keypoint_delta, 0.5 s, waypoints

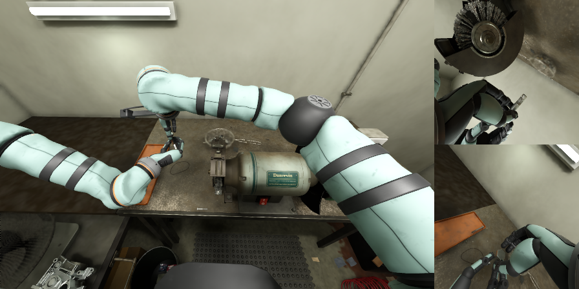R -151 295 371, -5 100 -4, -15 3 99, 27, tips 13 19 105, 18 59 106, 4 60 105. L -149 326 365, -16 2 99, -99 0 -16, 4, tips 14 -30 104, 17 -47 106, 4 -46 105. Base. Head 2 40. Camera 550, 0 68 73, 100 0 0

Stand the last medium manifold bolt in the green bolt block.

R500500500497500518503499482t500507500i499491500m500492500 L500500500504500501496500499t500484494i499511495m499505497 B500500500
